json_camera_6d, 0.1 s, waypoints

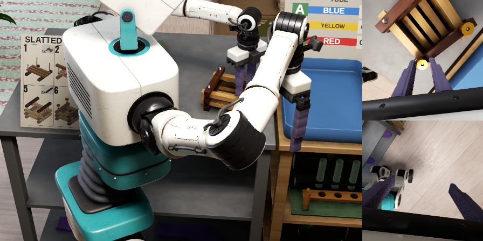R 221 19 1378, 0 80 60, 45 54 -71, 128. L 206 -100 1976, 0 80 60, 80 -36 48, 33. Base. Camera 2033, 0 -80 -60
{"right": {"position": [0.221, 0.019, 1.378], "rotation": [0.895, -0.269, 0.357, 0.447, 0.540, -0.713], "gripper": 0.128}, "left": {"position": [0.206, -0.100, 1.976], "rotation": [-0.603, -0.482, 0.635, 0.797, -0.361, 0.483], "gripper": 0.033}, "base": [0.000, 0.000, 0.000]}

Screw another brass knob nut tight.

{"right": {"position": [0.221, 0.019, 1.378], "rotation": [0.895, -0.269, 0.357, 0.447, 0.540, -0.713], "gripper": 0.128}, "left": {"position": [0.206, -0.099, 1.976], "rotation": [-0.605, -0.482, 0.634, 0.796, -0.362, 0.485], "gripper": 0.033}, "base": [0.000, 0.000, 0.000]}
